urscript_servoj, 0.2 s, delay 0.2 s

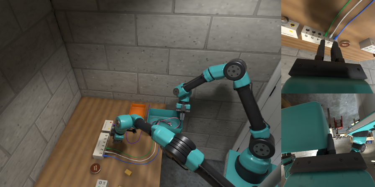R joints 8 30 106 20 59 -125, 509 -270 940, -17 62 -77, -96 -28 0, 3. L joints -17 61 63 -41 53 68, 844 82 949, 31 14 -94, -49 87 -3, 21. Camera 374 652 2021, 32 -66 -68, -91 -42 -2
servoj([0.1391, 0.5164, 1.8568, 0.3469, 1.0242, -2.1792]) # right
rq_move(247) # right
servoj([-0.3049, 1.0666, 1.0945, -0.7220, 0.9314, 1.1894]) # left
rq_move(199) # left

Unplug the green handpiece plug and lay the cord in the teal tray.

servoj([0.1407, 0.5141, 1.8578, 0.3531, 1.0218, -2.1895]) # right
rq_move(254) # right
servoj([-0.2395, 1.1791, 1.0350, -0.7953, 0.7827, 1.0133]) # left
